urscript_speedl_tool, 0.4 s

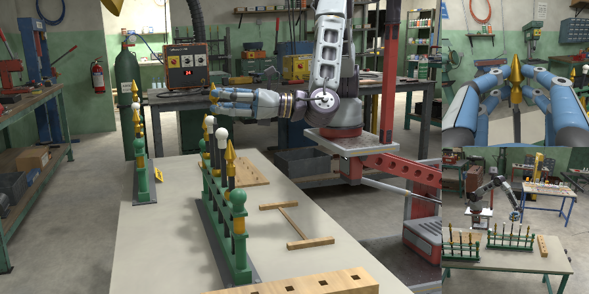R -17 144 962, -99 -12 7, 7 0 100, 13, tips 19 -13 146, 18 16 146, -18 16 146, -18 -13 146. Base. Camera 505, -1 26 96, 100 5 0

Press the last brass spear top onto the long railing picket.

speedl(in_tool([-0.004, -0.001, -0.002, 0.00, 0.06, -0.02]), a=5)
rq_move(255)
set_thumb([0.000, 0.000, 0.000])
set_index([0.000, 0.000, 0.000])
set_middle([0.000, 0.000, 0.000])
set_ring([0.000, 0.000, 0.000])
set_base([0.000, 0.000, 0.000])
